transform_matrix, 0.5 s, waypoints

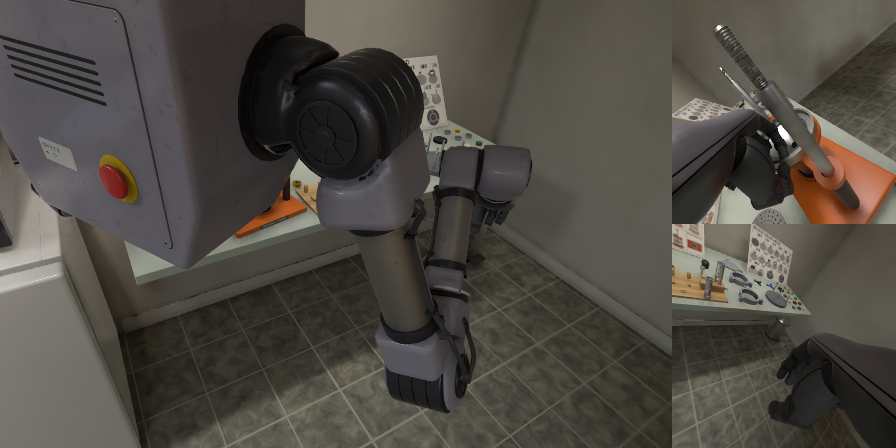R 445 -313 993, 0 3 -100, 100 8 1, 31, tips 15 24 124, 22 69 125, 5 70 126, -11 40 66, -27 38 59. L 482 309 903, 6 -13 -99, -75 64 -13, 0, tips 15 -37 109, 21 -54 109, 5 -45 63, -12 -43 56, -28 -40 51. Base. Camera -289 -374 1479, 73 36 -58, 48 -87 6
right matrix: -0.084 0.996 0.004 0.445 0.996 0.084 0.030 -0.313 0.030 0.007 -1.000 0.993; gripper: 0.031; thumb: 0.015 0.024 0.124; index: 0.022 0.069 0.125; middle: 0.005 0.070 0.126; ring: -0.011 0.040 0.066; little: -0.027 0.038 0.059
left matrix: -0.653 -0.755 0.063 0.482 -0.755 0.643 -0.126 0.309 0.054 -0.130 -0.990 0.903; gripper: 0.000; thumb: 0.015 -0.037 0.109; index: 0.021 -0.054 0.109; middle: 0.005 -0.045 0.063; ring: -0.012 -0.043 0.056; little: -0.028 -0.040 0.051
base: 0.000 0.000 0.000

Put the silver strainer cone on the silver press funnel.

right matrix: -0.084 0.996 0.004 0.445 0.996 0.084 0.030 -0.312 0.030 0.007 -1.000 0.993; thumb: 0.014 0.023 0.124; index: 0.023 0.069 0.125
left matrix: -0.653 -0.755 0.063 0.482 -0.755 0.643 -0.127 0.311 0.055 -0.130 -0.990 0.909; gripper: 0.006; thumb: 0.015 -0.032 0.108; index: 0.022 -0.061 0.109; middle: 0.005 -0.044 0.073; ring: -0.012 -0.040 0.064; little: -0.027 -0.038 0.058
